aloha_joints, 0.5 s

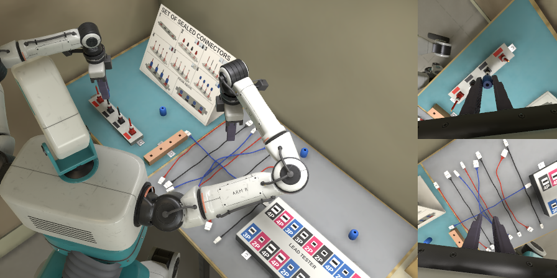R joints 125 64 -98 109 -68 107 -63, 384 -319 194, 0 0 -100, -94 -34 0, 24. L joints 113 31 -103 87 109 -90 167, 497 154 122, 0 0 -100, 92 39 0, 24. Torso joints 249. Base. Camera -412 -464 1278, 57 15 -81, 26 -97 0
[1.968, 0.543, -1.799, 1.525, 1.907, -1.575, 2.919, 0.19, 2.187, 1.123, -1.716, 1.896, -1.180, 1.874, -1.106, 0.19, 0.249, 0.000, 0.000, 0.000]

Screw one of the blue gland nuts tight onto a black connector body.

[1.900, 0.556, -1.821, 1.564, 1.848, -1.504, 2.938, 0.13, 2.187, 1.123, -1.716, 1.895, -1.180, 1.874, -1.106, 0.19, 0.249, 0.000, 0.000, 0.000]
